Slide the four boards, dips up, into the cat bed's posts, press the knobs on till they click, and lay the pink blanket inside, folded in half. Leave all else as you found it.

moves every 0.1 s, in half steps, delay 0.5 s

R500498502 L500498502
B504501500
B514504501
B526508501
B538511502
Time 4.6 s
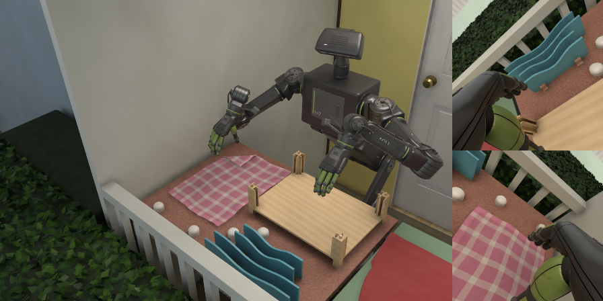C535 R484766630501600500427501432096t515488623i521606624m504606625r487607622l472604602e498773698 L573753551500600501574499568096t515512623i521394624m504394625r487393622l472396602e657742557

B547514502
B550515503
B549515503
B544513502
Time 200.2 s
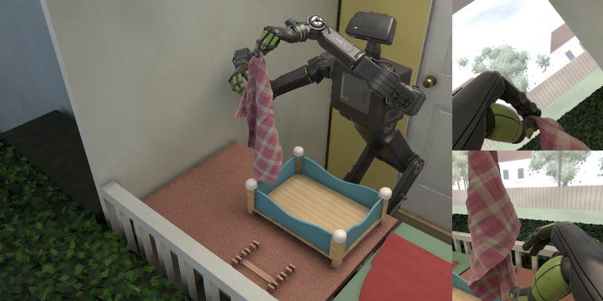C535 R509713650533561428440454434056t515511624i523583625m506582625r490540566l478539560e534758734 L517654603432565465558576529000t517463625i526451625m508452626r490457556l478458551e620676586

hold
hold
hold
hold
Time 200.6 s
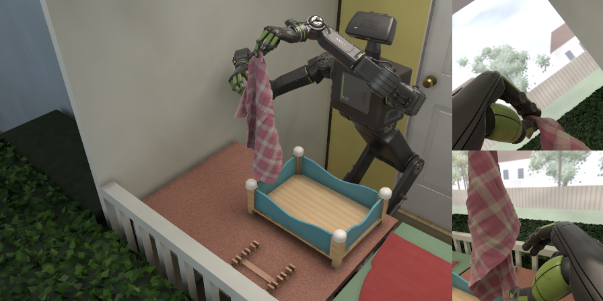C535 R509713650533561428440454434056t515511624i523583625m506582625r490540566l478539560e534758734 L517654603432565465558576529000t517463625i526451625m508452626r490457556l478458551e620676586

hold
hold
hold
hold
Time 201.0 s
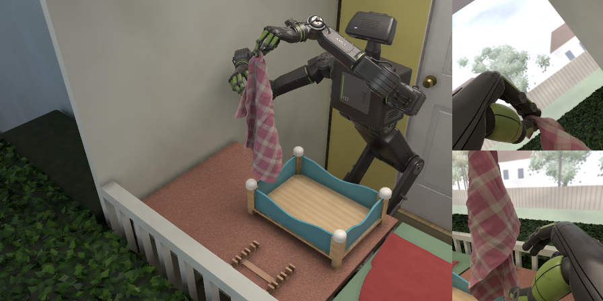C535 R509713650533561428440454434056t515511624i523583625m506582625r490540566l478539560e534758734 L517654603432565465558576529000t517463625i526451625m508452626r490457556l478458551e620676586

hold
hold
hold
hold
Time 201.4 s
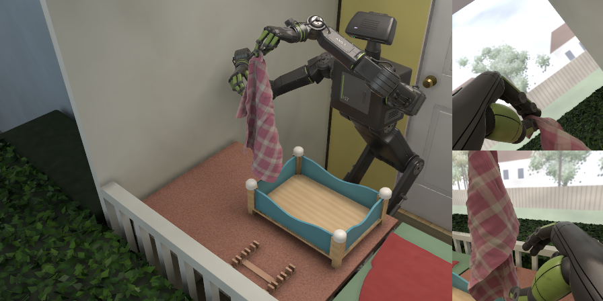C535 R509713650533561428440454434056t515511624i523583625m506582625r490540566l478539560e534758734 L517654603432565465558576529000t517463625i526451625m508452626r490457556l478458551e620676586

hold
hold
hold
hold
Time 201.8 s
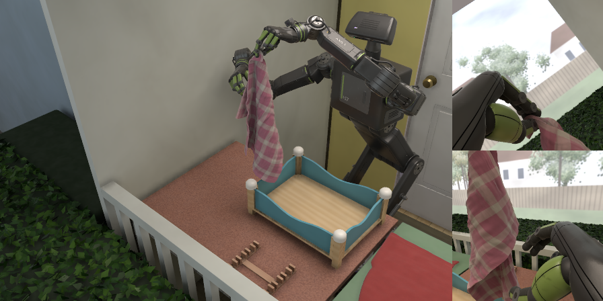C535 R509713650533561428440454434056t515511624i523583625m506582625r490540566l478539560e534758734 L517654603432565465558576529000t517463625i526451625m508452626r490457556l478458551e620676586

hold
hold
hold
R506496498500500498500t500503500i500497500m500497500 L512498497500508500500
